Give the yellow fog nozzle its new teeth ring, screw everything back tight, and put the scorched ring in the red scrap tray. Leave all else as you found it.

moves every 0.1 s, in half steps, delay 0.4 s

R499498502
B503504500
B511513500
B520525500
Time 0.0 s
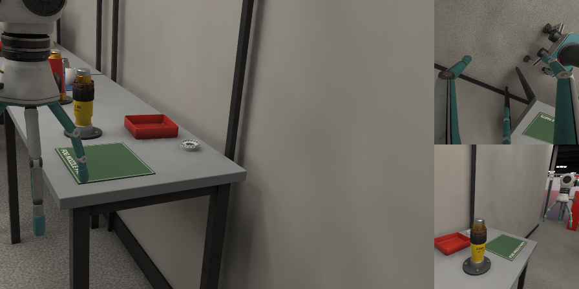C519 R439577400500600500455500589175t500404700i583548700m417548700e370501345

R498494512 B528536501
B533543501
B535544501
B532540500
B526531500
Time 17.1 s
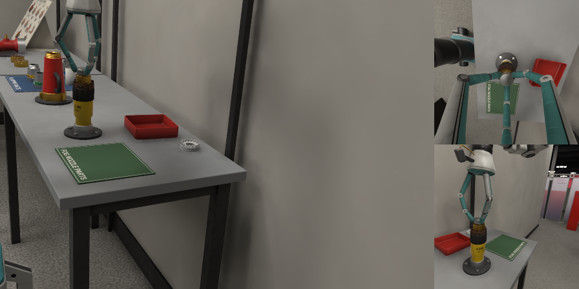C519 R415559550500600500598500521028t500480699i517510699m482511699e457469474

R497498500500364500500
R499496502498372499500t500506498i491495497m510496497
R499498502500410500500t500502499i497499499m503499499
R499498502500454500500t500499500i500501500m499500500
R499498502500488500500t500499500i501501500m499501500
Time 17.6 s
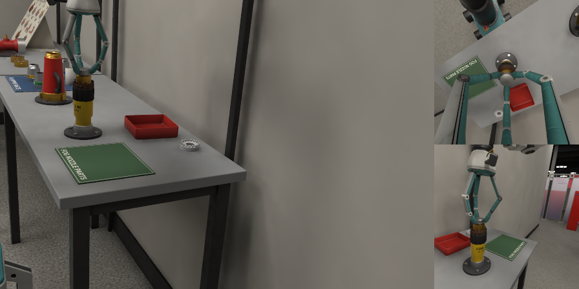C519 R415559550500600500538500593028t500480699i517510699m481511699e457464475

R499498502500510500500t500499500i501501500m498501500
R499498502498550499500t500498500i502501500m498502500
R499498502500592500500t500494500i506504500m495503500e500506494
R497498500500624500500t500494500i506504500
R497498500500638500500i505503500
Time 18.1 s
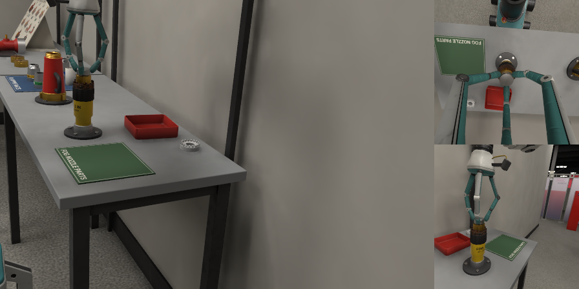C519 R415559550500600500491500600032t500477699i518511699m480512699e457462475

R494500500500642500500
R496498502500644500500
R497498500500644500500
R497498500500644500500i500499500
R497498500500644500500
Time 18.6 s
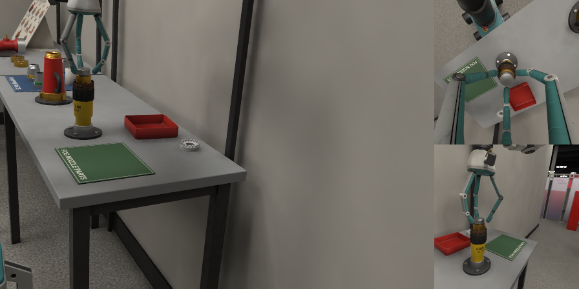C519 R416559550500600500559500581046t500471699i525515700m475515699e457464475

R497500500500644500500e497518495
R497498503500644500500
R497498500498642499500
R497498500500642500500
R497498500500644500500
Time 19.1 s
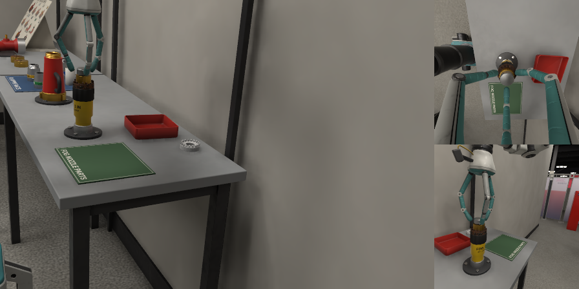C519 R415559550499600500599501490046t500471699i526515700m475515699e457469473

R497498500500644500500
R497498500498644499500
R499498502498644499500
R496500502498644499500
R496498502501644498500e495524491
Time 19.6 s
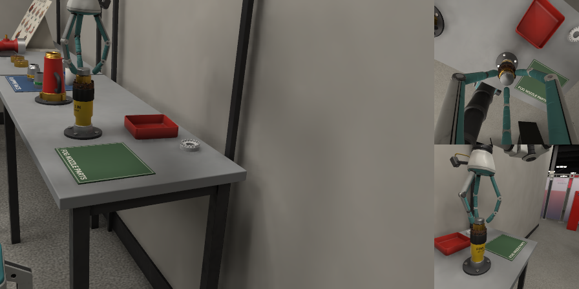C519 R415559550499600500532500405046t500471699i526515700m475515699e456475472

R497500500501642498500
R499498502500642500500
R497498500500642500500
R499498502500644500500
R497498500500644500500t500502501i497499500m502499501
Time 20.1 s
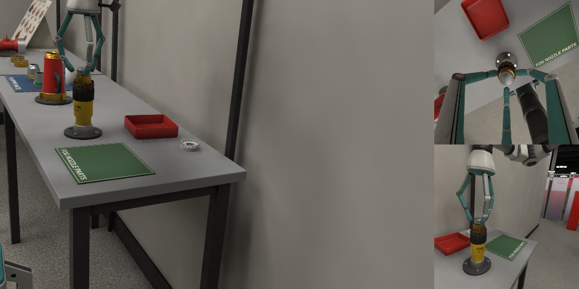C519 R415559550500600500442500418046t500471699i526515700m475515699e455480471

R496498502500644500500t500504501i495498500m504498501e491530492
R497498500500644500500t500504500i495498500m504498500
R496498502500644500500t500506500i496497500m505497500
R497498500500636500500t500506500i496497500m505497500
R497498500500596500500t500505500i496497500m505497500
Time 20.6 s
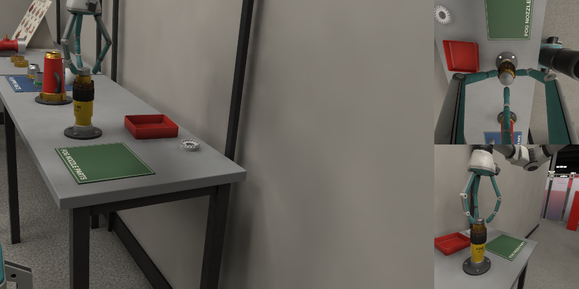C519 R416559550500600500400500508044t500472700i524514700m476514700e453486469

R497498500500552500500t500500499i499500500m505497500
Rt500504498i494498498m505495498
Rt500510497i487495496m511491495
Rt500512497i487493496m512491495
hold
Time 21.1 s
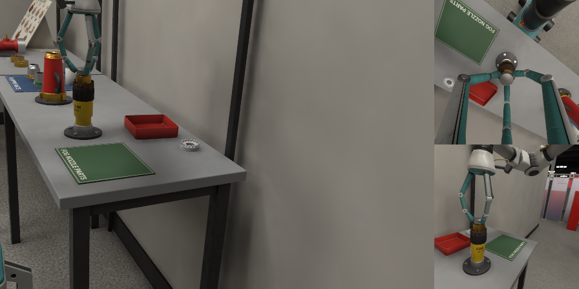C519 R415559550500600501447499585031t500478700i520510700m482512700e450493468

hold
R497498500498456499500m512490495
R497498500498414499500
R497498500500380500500
R499498502500370500500i490491496e514460499
R499498502500366500500
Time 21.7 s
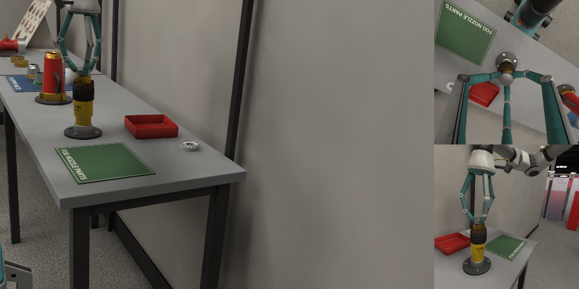C519 R415559550500600500445500583028t500479699i517511699m483511700e450493468

R497498503500366500500
R496498502500366500500
R497498500500366500500t500510498
R497498500500364500500t500510497i488491495
R496496502500364500500
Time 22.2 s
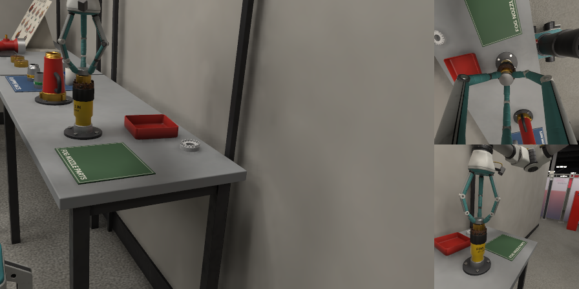C519 R415559550500600500400500507028t500479699i518510699m483511699e453486469

R497498503500364500500t500510497i490492496m511491496
R497496503500366500500
R496498502500366500500t500511497i489491496m512490495e509468502
R496496502500366500500i488490496m513490495
R496498502500364500500t500512497i487490495m514489495
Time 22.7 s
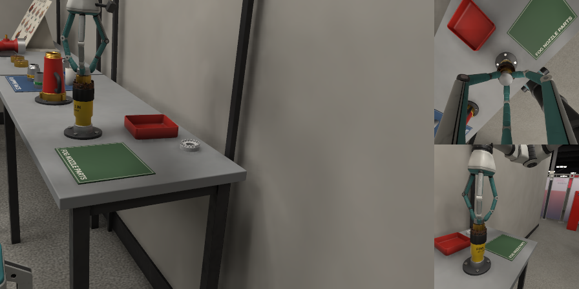C519 R415559550500600500431500428028t500479699i517510699m483510699e454481470

R496496502500364500500t500513496i485489494m516488494
R496496502500364500500t500514496i484488494
R496496502500366500500
R496498502500366500500
R496498502500366500500m516487493
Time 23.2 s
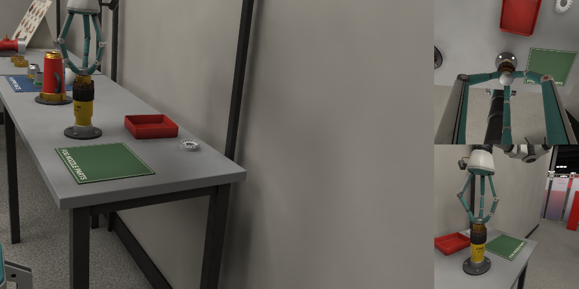C519 R416559550500600500531500405028t500479699i518510699m483511699e456474472

R496496502500364500500
R496496502500364500500e504474498
R494496500500364500500
R494496500500366500500
R496498499500366500500t500509498i491491496m511490496
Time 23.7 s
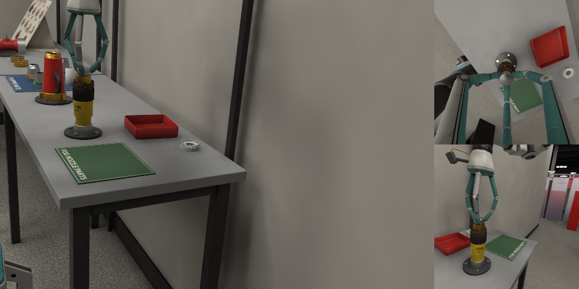C519 R416559550500600500596500472028t500480699i517510699m483511699e457470473

R497496500499366502500t500511497i489489495m513489495
R497496500498364499500t500512497i487488495m515488494
R496498499498364499500t500514496i485487494m516487493
R496496499500364500500t500512497i488489495m513489495
R497496500500374500500t500508498i493493497m508493497
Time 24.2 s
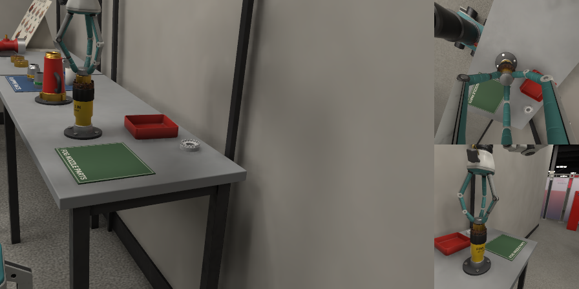C519 R416559550500600501583499556028t500479699i518510699m483511699e457466474

R497498500500412500500t500502499i498498499m503497499
Rt500499500i501500500m500501500
R497498500498486499500t500499500i501500500m499501500
R498498499498508499500t500498500i502500500m499501500e501492498
R498498499500550500500t500498500i502501500m498501500
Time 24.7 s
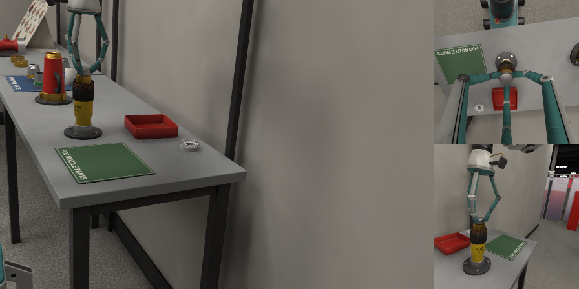C519 R415559550500600500502500600028t500479699i518510699m483510699e457463475

R497498500500594500500t500495500i505503500m495503500
R497498500500626500500t500495500i505503500m494503500
R497498500500638500500
R497500500500642500500i502501500
R499498502500642500500t500499500
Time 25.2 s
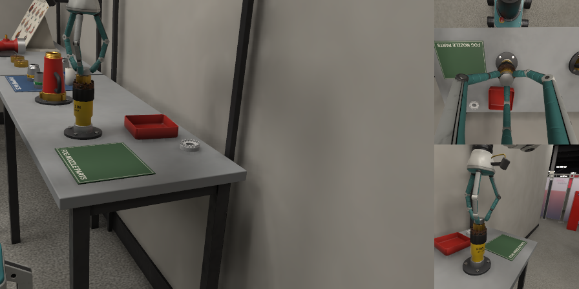C519 R415559550500600500513500599037t500475699i521512699m479513700e457462475

R499498502500644500500
R497498503500644500500
R496498502500644500500e498516493
R497498500500642500500
R497498500501642498500
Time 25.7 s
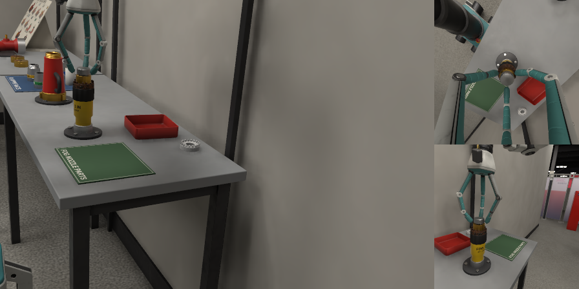C519 R416559550500600500587500550046t500471699i525514699m475515700e457466474

R497498500500644500500
R497498500500644500500
R496498502500644500500
R497498500498644499500
R497500500498644499500
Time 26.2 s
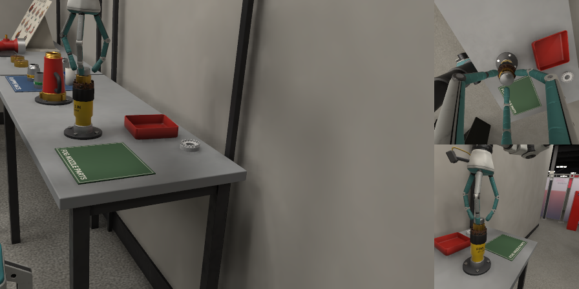C519 R416559550500600500581500442046t500471699i525514699m474515700e456471473

R497500500500644500500
R497498500500642500500e495522491
R497498500500642500500
R499498502498642499500
R497500503498644499500
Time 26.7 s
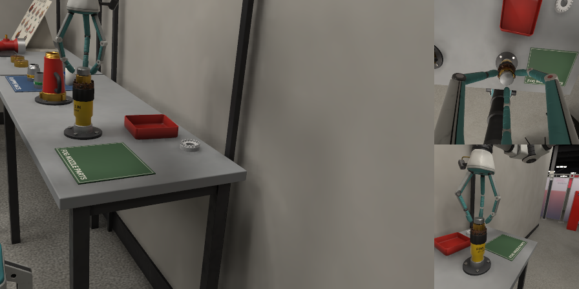C519 R415559550500600500491500400046t500471699i525514699m474515700e455477471

R496498502500644500500
R496498502500644500500
R497498500500644500500t500502500i498499500m503498500
R497498500500644500500t500504500i496498500m505497500e491528492
R497498500498644499500t500504500i496498500
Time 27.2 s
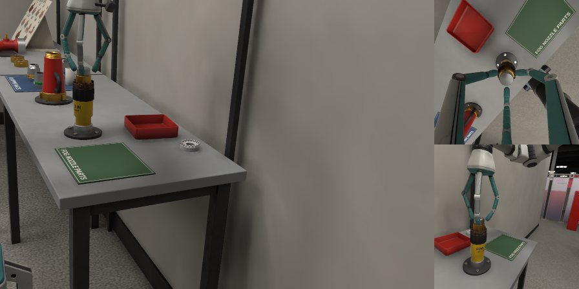C519 R416559550500600500414500448046t500470699i525514699m474515700e454481470

R497498500498644499500t500504500i496498500m505497500
R496498502500636500500t500504500i496498500m505497500
R497498500500596500500t500504500i496498500m505497500
R497498500500552500500t500504500i496498500m500499499
Rt500499500i496498500m499498499
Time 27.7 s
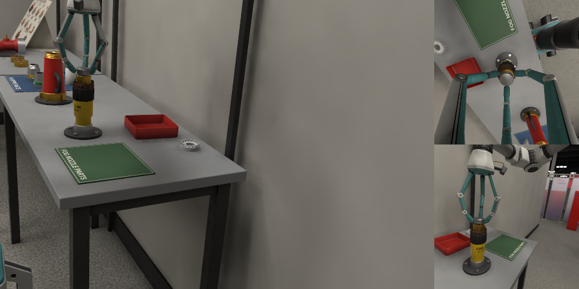C519 R416559550500600500412500548037t500475699i522513699m479512700e452488469

R497500500t500502499i497498499m505495498
Rt500508498i491495497m513491496
Rt500511497i489493496m516490495
hold
Rm513490495
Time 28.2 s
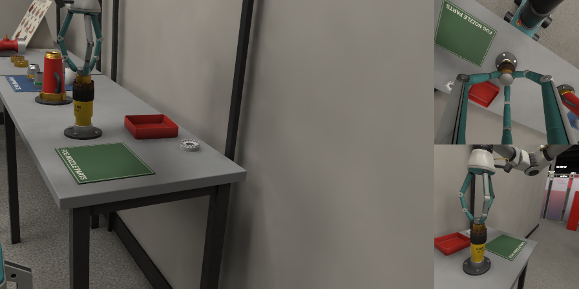C519 R415558550500600500449500586031t500477699i518510700m481513700e451493469

R498498499i489494496m513490496
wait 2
R498498499498458499500t500511497i486492495m516488494
R498498499498414499500t500512496i484490494m518487493
R497498500500380500500m519487493
R497498500500368500500i485489494m519488493
R498498499500366500500t500510497i488490495m517490494e513462500
R497498500500364500500t500512497i486489495m518489494
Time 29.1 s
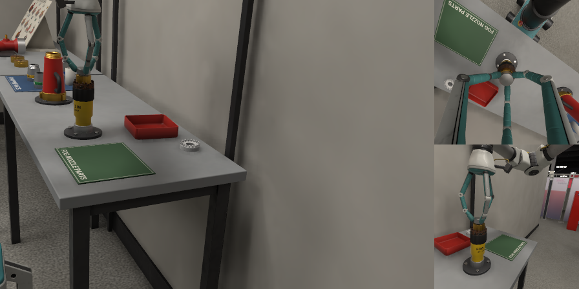C519 R415559550500600500433500575028t500480699i516511699m482512700e451491469

R499498502500364500500t500508498i491492496m514491495
R497498500500364500500t500510498i489491496m516491495
R497498500501366498500t500509498i490493496m514492495
R497498500501366498500
R497498500500366500500m514492496
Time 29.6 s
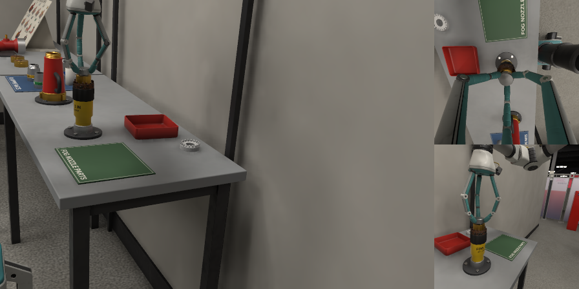C519 R415559550500600500401500487028t500479699i516510699m483512700e453484469

R499498502498366499500
R497498500498364499500e509468502
R497498500500364500500
R497498500500364500500
R497498500500366500500
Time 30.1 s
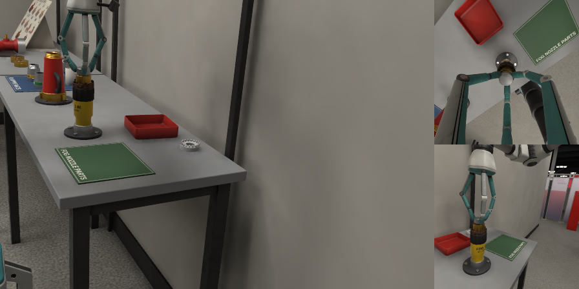C519 R416559549500600500446500416028t500478699i516510699m483511700e455480470

R497498500500366500500
R497498500500366500500
R497498500500366500500
R497498500500364500500
R497498500500364500500e504472501
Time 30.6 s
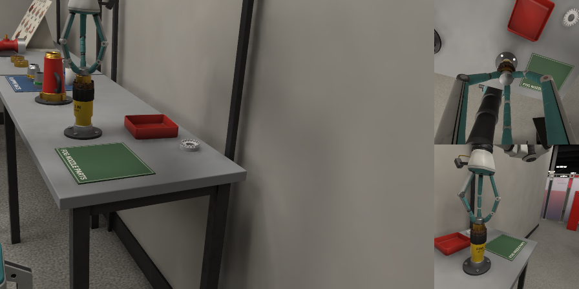C519 R416559550500600500549500413028t500478699i517510699m484511700e456473472

R497498500500364500500t500511497i487492495m513491495
R497498500500366500500t500512496i485491494m515490494
R497498500500366500500t500511497i486492495m513491495
R496498499500366500500t500509497i488493496m511492496
R496498499500364500500i487492496m512491496
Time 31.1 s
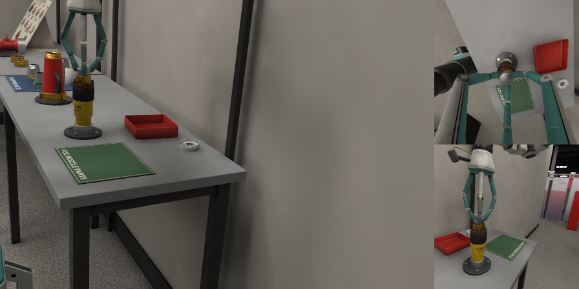C519 R416558550500600500600500492028t500479699i518510699m484512700e457468473

R496498499500364500500t500511497i485491495m514490495
R497498500500364500500t500512497i484489494m516489494
R497498500500366500500i483489494m517488494
R497498500500374500500t500509497i487491495m513491495
R497498500500410500500t500503499i496497499m504497499
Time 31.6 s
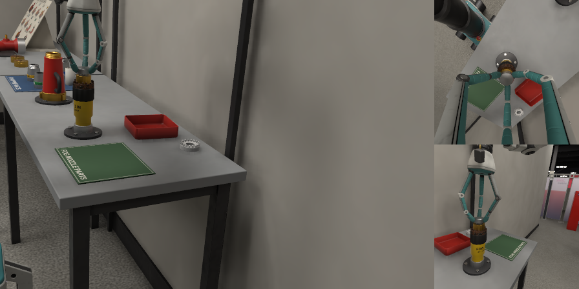C519 R416558550500600500563500578028t500479699i517510699m484512700e457465474

R497498500498454499500t500499500i501500500m499500500
R498498499498486499500t500499500i501501500m499501500e501494498
R498498499500508500500t500498500i502501500m499501500
R497498500500548500500t500498500i502501500m499501500
R497498500500588500500t500494500i505502500m494503500
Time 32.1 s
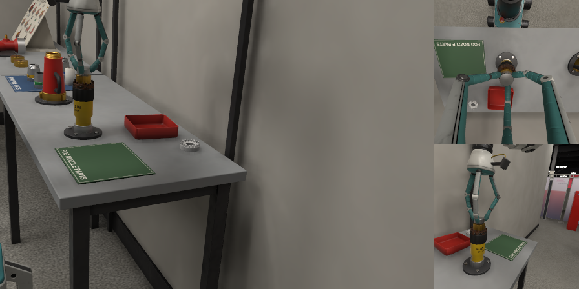C519 R416558550500600500493500600029t500479699i518511699m483513700e457462475

R497498500500618500500i505502500m492502499
R496498502500630500500t500496501i504502500m494501500e500510494
R496498502500634500500i502501500m498499500
R496498502500636500500
R497498500500636500500t500499500
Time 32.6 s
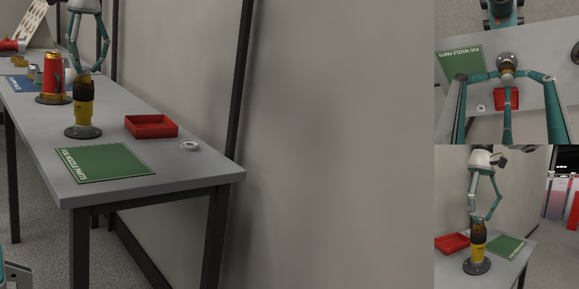C519 R416558550500600500521500598040t500474699i522513699m478516700e457463475

R497498500500636500500
R497498500500636500500
R499498502500636500500
R499498502498636499500
R497498500500634500500
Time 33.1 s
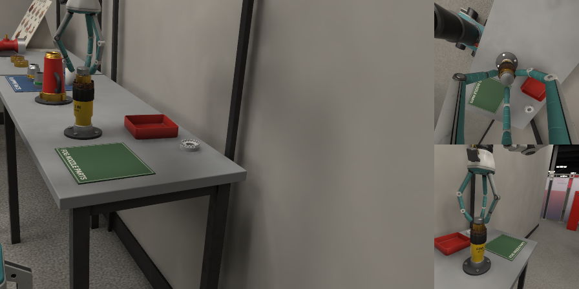C519 R416558550500600500592500538046t500471700i525515699m475515700e457466474

R497498500498634499500
R497500500500634500500t500503500i498499500m502498500
R497500500500636500500t500505500i496497500m504497500e496520492
R497498500501636498500t500505500m504497500
R496498502498636499500t500505500i496498500m505497500
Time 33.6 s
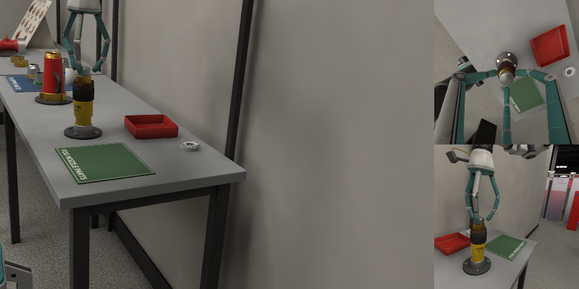C519 R416558550500600500583500444046t500470700i525515699m475515700e457470473

R496498502498628499500t500505500i496498500m505497500
R497498503500592500500t500505500i496498500m505497500
R499498502500550500500t500500499i496498500m505497500
R498498499t500503499i497499499m503498499
Rt500508498i491496497m510493496
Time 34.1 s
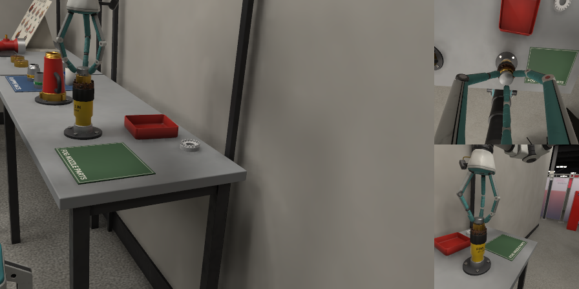C519 R416558550500600500491500400033t500477700i520512699m481511700e456476471

Rt500514496i485493494m516490493
Rt500515496i483492494m518489493
R497498500500476500500
R497498500500436500500
R497498500500398500500m518489493
R496498502501378498500i484493495e505472504
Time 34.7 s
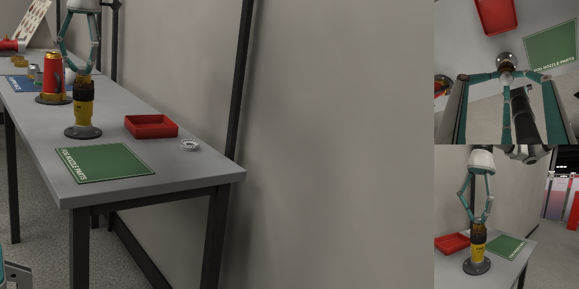C519 R416558550500600500469500405028t500479699i518509699m483510700e455477471

R496498502501370498500
R497498500500368500500
R497498500498366499500
R497498500498366499500
R496498499500366500500
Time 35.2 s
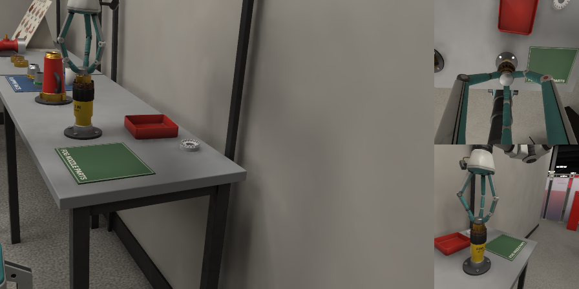C519 R416558550500600500516500401028t500479699i517509699m483510699e456475471

R496498499500368500500i483493494m517488493
R497498500500368500500
R497498500500368500500
R497498500500366500500
R498498499500366500500
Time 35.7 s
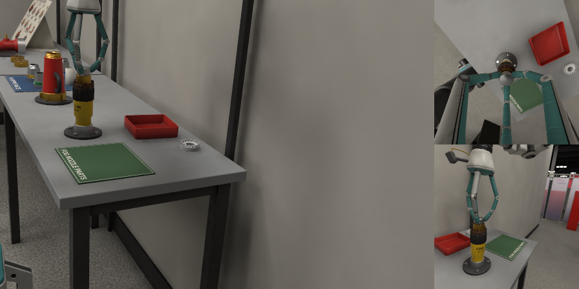C519 R416558550500600500594500465028t500480699i518510699m483511699e457469473

R498496499500366500500e502474504
R497496500500368500500
R497494500500368500500
R497492500500368500500
R497492500500390500500
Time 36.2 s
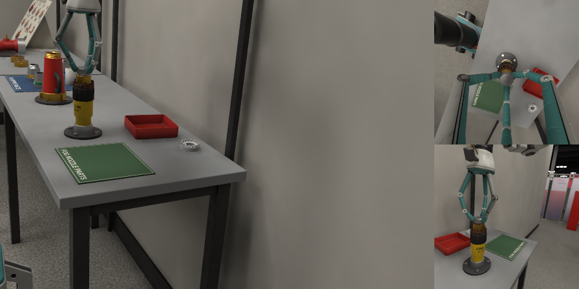C519 R415558550500600500582500557028t500480699i517510699m482510699e457465474

R497494500500430500500
hold
hold
hold
hold
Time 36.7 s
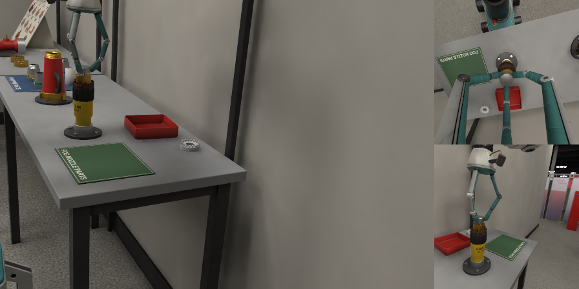C519 R415557550499600500506500600028t500480699i517510699m482510700e457461475

hold
hold
hold
R497498503t500512497i483493495m519488493
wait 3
R498486499
R500474494
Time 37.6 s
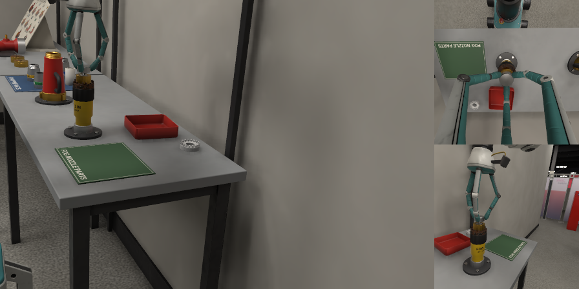C519 R415557550499600500498500600028t500480699i517510699m482510700e457461475

R503464481
R506464465498502499500
R511474444498512499500
R516486425500528500500
R522500409500566500500
R524514403500604500500e494506383
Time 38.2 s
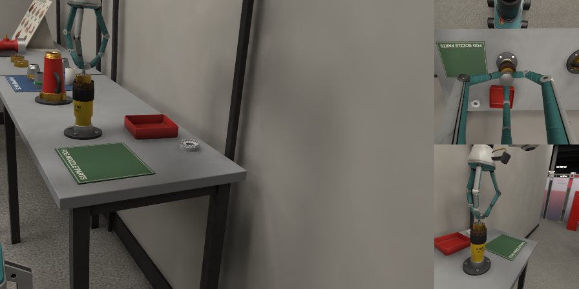C519 R416554549499600500498500600028t500480699i517510699m482510700e458460474

R520538407498630499500
R518564419498640499500
R514592436498644499500
R511610449500646500500
R507618461500646500500
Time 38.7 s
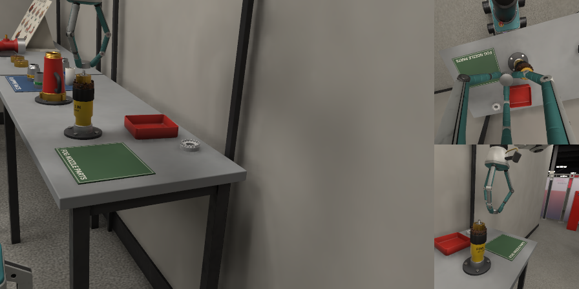C519 R420552533500600500530500595028t500480699i517510699m482510700e458458456

R504616470500644500500
R502608476500644500500t499512496m520489492e476572469
R503598481498644499500
R502586486500644497500
R501576490500644497500
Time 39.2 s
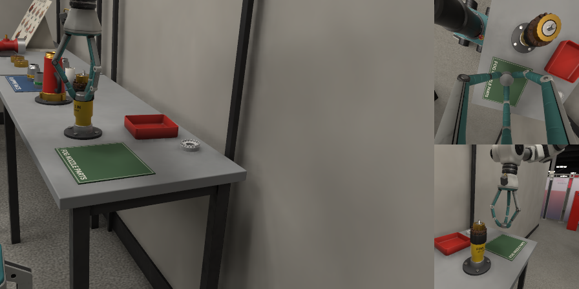C519 R424573519500600500599500512028t500480699i517510699m482510700e453474440

R500562494501636498500
R497552497501620498500
R497540500501582498500
R497528500
R499516502
